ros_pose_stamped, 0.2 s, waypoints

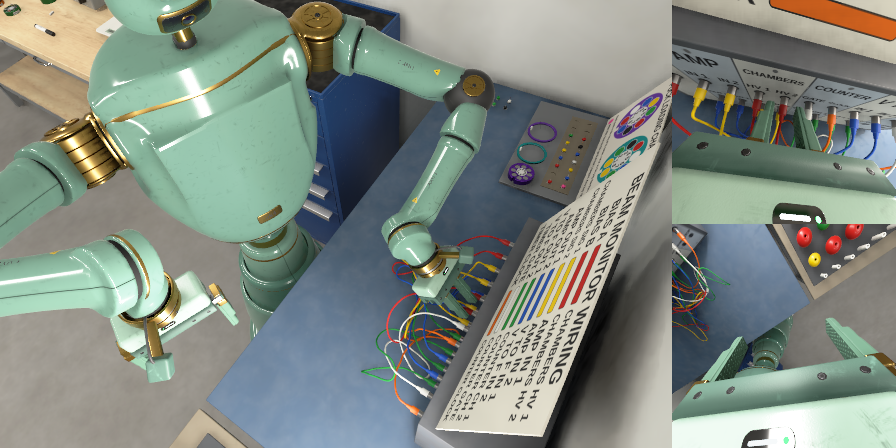R 420 -223 405, 0 0 -100, 0 -100 0, 110. L 541 223 142, 62 26 -74, 37 -93 -1, 28. Base. Camera 749 -115 993, -52 23 -82, 55 83 -11
right_pose: {position: {x: 0.4198, y: -0.2234, z: 0.4049}, orientation: {x: 1.000, y: 0.000, z: -0.001, w: 0.000}}
right_gripper: {position: 0.1100}
left_pose: {position: {x: 0.5409, y: 0.2234, z: 0.1418}, orientation: {x: -0.918, y: -0.174, z: -0.350, w: 0.074}}
left_gripper: {position: 0.0277}
base: {forward: 0.0000, left: 0.0000, turn_left: 0.000}

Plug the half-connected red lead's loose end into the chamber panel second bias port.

right_pose: {position: {x: 0.4192, y: -0.2234, z: 0.4054}, orientation: {x: 1.000, y: 0.000, z: 0.000, w: 0.000}}
left_pose: {position: {x: 0.5131, y: 0.2177, z: 0.1618}, orientation: {x: -0.917, y: -0.173, z: -0.352, w: 0.073}}
base: {forward: -0.0001, left: 0.0002, turn_left: 0.000}
